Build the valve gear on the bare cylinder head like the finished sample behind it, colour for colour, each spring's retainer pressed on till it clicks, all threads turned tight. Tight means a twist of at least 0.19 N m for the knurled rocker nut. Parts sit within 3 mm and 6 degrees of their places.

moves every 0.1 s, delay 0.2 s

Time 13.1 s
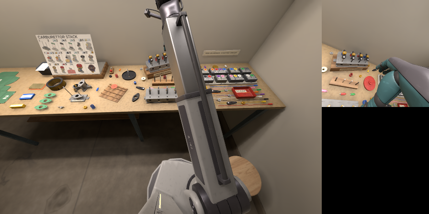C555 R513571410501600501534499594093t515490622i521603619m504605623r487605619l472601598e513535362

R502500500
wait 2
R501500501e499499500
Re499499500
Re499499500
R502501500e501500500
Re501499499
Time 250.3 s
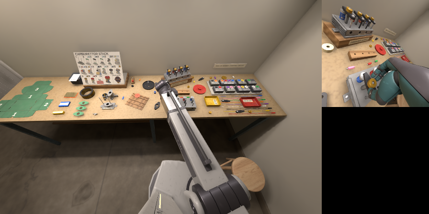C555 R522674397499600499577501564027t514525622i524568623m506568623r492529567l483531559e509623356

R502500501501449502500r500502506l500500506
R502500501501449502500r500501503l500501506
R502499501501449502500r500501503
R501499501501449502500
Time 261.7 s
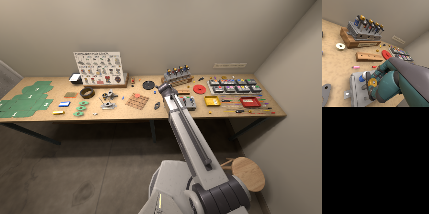C555 R521675398498600501575501566016t515531622i524563623m507563622r492529564l483531556e513623351

R501500501498552499500t504520493m499492497
R501500501498552499500
R501500501498548499500
R502500501498529499500
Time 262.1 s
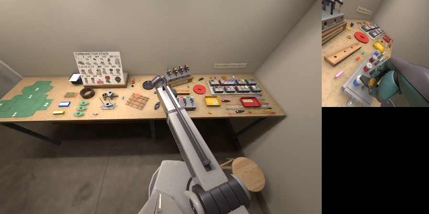C555 R522675398499600502600501505016t515531622i524563623m506563622r492529564l483531556e503624368

hold
hold
R501500500
Rt504515495i499493499m500494498
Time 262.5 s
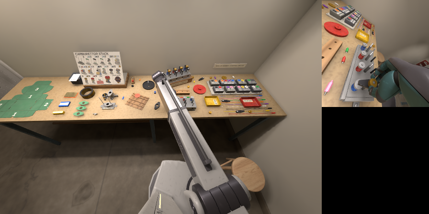C555 R522675398500600501592500460016t514531622i523562623m506563622r492529564l483531556e502624381

R502499500t501505498i500498499m500498499r500500499
Rt499500500i500500499m500501500r500501500
R502499500500500500500t499500500i500501500r499500500
R501498500500497500500t500500499m500501500r500500499
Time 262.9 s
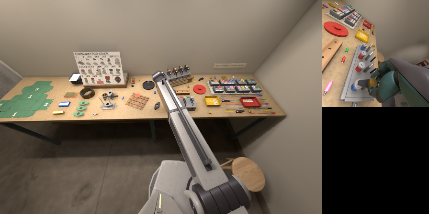C555 R522675397500600501592500460018t515530622i524563623m506563622r492529564l483531557e502624381

R501499500500479501500t500500499i500502500m500501500r500500499
R501500500500460501500t500498500i500503500m500503500
R501499499500450500500t500497500i500504500m500504500
R501499500501448500500i500502499m500503500
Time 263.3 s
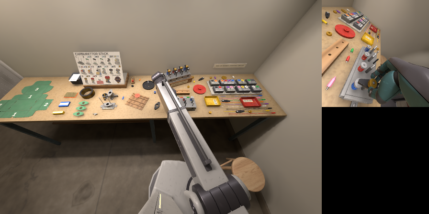C555 R522674397500600501596500473021t514528622i524564623m506564622r492529565l483531557e502623377

R501500500501448501500i500501499r500500503l499501504
R501500500501449501500t501500500i500501499m500501500l500500508
R501500500501449501500i500502500r499501509l500500510
R502500500501449501500m501501500r499501506l500500505
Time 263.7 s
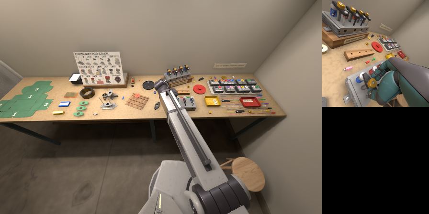C555 R521674397499600499583501555027t514525622i524567623m506568622r492529566l482532559e507623358

R501499500501449501500r499501504l500500505
R501499500501448501500r500501503l500500504
R502499501501448501500r500501503l500501504
R502499501501450502500r500501503
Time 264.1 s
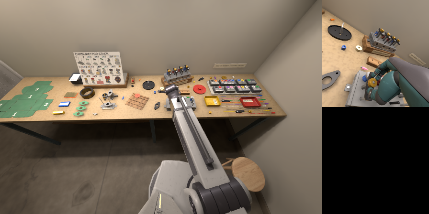C555 R521674397500600498521502598028t515526622i524569623m507569622r492530574l482531567e522623346

R502499501501449502500l500501502
R502499501501448502500
R501499501501448502500
R501499501500449502500
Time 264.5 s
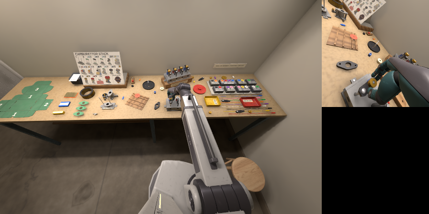C555 R521674397501600499447501585028t515526622i524569623m507569622r492531578l482532570e539623350

R501499501500449501500
R502500501500449501500
R501500501499448501500
R501499501499449501500
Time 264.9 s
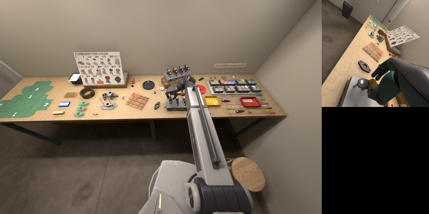C555 R521674397501600500403501523028t515526622i524569623m507569622r492531578l481532570e548623367

R501499501499448501500
R502499501499452501500
R502499501499470500500
hold
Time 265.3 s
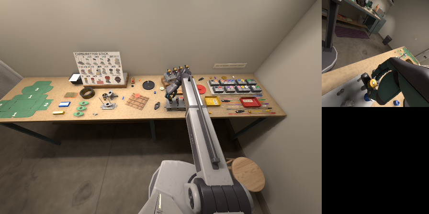C555 R521674397500600501414501449028t515526622i524569623m507569622r492531578l481532570e545623387

hold
R501500500
Rt500502500m500499500
R500501500t500505500i500497500m500496500
hold
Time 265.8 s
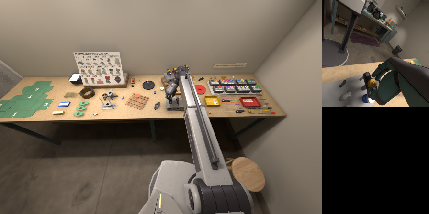C555 R522674397501600500424501435028t515526622i524569623m507569622r492531578l481532570e541623394

R501501500t500504500i500497500m500496500
R501502500500501500500t500499500i500497500m500496500
Ri500497500m500496500
Ri500496500m500501500
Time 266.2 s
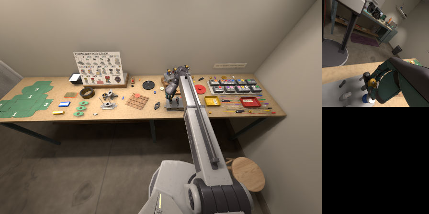C555 R521675397501600500424501435021t515529622i524566623m507565622r492531578l481532570e541624393

R501500501500501500500i500496500
R501500501500505500500i500498500
R501500500500522500500t501508498i499498499m499495499r500500499l501500500
R501500500500540500500t501512496i499495499m499493498r500499496l502499496
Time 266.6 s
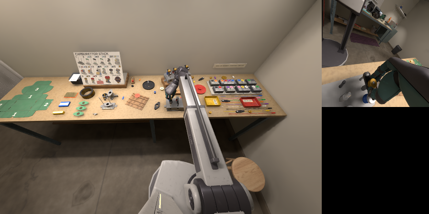C555 R521675397501600500423501436021t515528622i524563623m507565623r492531578l481532570e541624393

R501499500500549500500t501510497i499496499
R501499500500550501500t501511497i499494499m500495498r500499496l502499496
R501499500500550501500t502513496i499493498m500494498r500499496l502499496
R501499500500550500500t502515495m500493497r500499496l501499496
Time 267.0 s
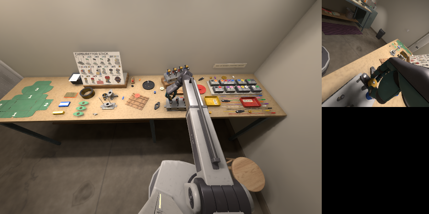C555 R521675397501600499402501482018t515530621i524563623m506563622r492531575l483531567e547624382

R501500500501551499500t503517494i498492498m500492497r500499496l501499496
R500500499501551499500t503518494i498491498m500491497r500499496l501500497
R501500499500550499500r500499496l501500497
R501500499500550499500r500499496
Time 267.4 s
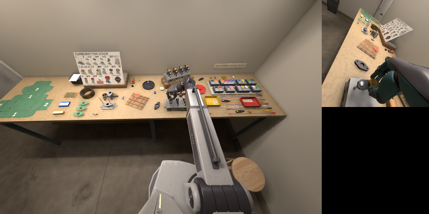C555 R521675398500600498417501556017t515530621i524562623m506562622r492529571l484530562e547624361

R500500499501551499500m499491496r500499496l500500498
R500501500501551499500
R500501500500550499500
R501500500500550498500r500500497l500501499
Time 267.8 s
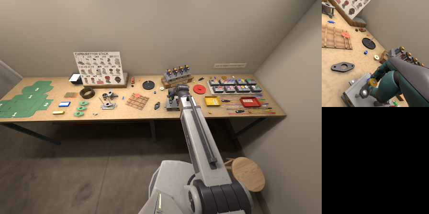C555 R521675397499600498470501595017t515531622i524563623m506563623r492528568l484530559e534624347

R501500500500551498500
R501501500499551499500
R501500500499551499500
R501500500499550498500
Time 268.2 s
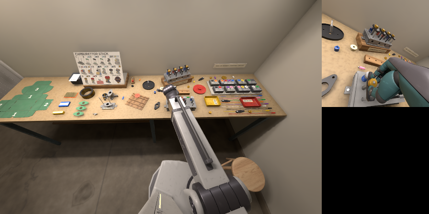C555 R521675397499600500544501590016t515531622i524562623m505562622r492528565l483530557e518624348

R500500500499551498500
R500500500498551499500
R501500500498551500500
R501500500498547499500
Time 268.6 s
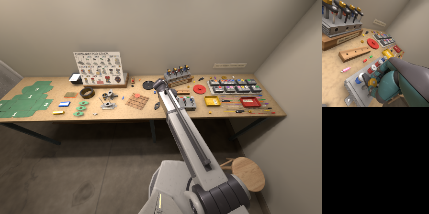C555 R521675397499600502597500525016t515531622i524562623m505562622r492528565l483531556e504624363

R501499500498529499500
R501499500499510500500
Rt501514495i498492498m500493497r499501498
R501500500499500500500t500511496i499493498m501494498
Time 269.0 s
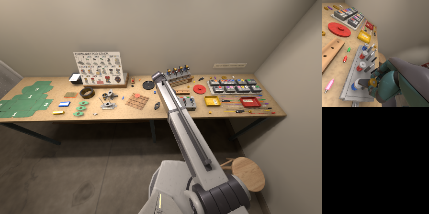C555 R521675397500600501593500462016t515531622i524562623m505562622r492528565l483531556e502624380

Rt500513496i499492498
R500499500t500511496i499494498m500495498r500500499
Rt500504499i499498500m499498499r500500499
R501498500t500499500i499500500m499500500r500499500
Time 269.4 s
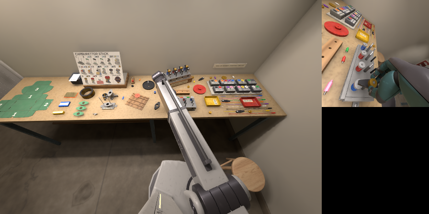C555 R521675397500600501592500461017t515530622i524562623m506562622r492528564l483531556e502624381

R501497500i499500500r500499500
R501497500500497500500t500499500i500501500m500501500r500501500
R501499501500479501500r500501500
R501500501501459501500t500497500i500503500m500503500
R501500500501451500500i500503499m500504499r500500499
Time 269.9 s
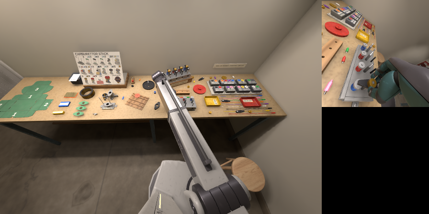C555 R521674397500600500592500461020t515529622i523564623m505563623r492528564l483531556e502624380

R501499500501449500500
R501499500501449501500i500502500m500502500r500500503l500500502
R502500500501448501500r499501506l500500508
R502500500501449501500m501501501l500500506
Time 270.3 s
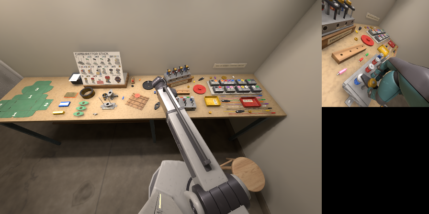C555 R521674398500600500596500529026t515526622i524567623m505568622r492529565l483531556e504623363

R501500500501449501500r499503506l499501509
R501500500501449501500r500502505
R502499500501449501500r500501503
R502499501501449502500r500500502
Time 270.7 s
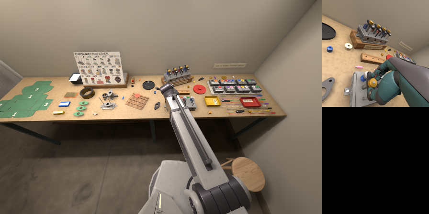C555 R521674397499600499556501583028t515526622i524569623m506569623r492529571l483531562e518623348

R502499501501449502500r500500502l500501502
R502499501501449502500r500500502l500501502
R502499501501449502500l500501502
R501499502501449502500r500500501
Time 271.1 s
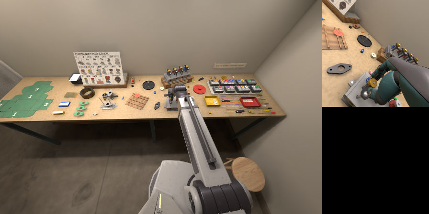C555 R521674397500600498482502598028t515526622i524569623m506569623r491531576l482532568e535623348

R501499502500449502500
R502499501500448502500l501500501
R502500501500449501500
R502500501500449501500
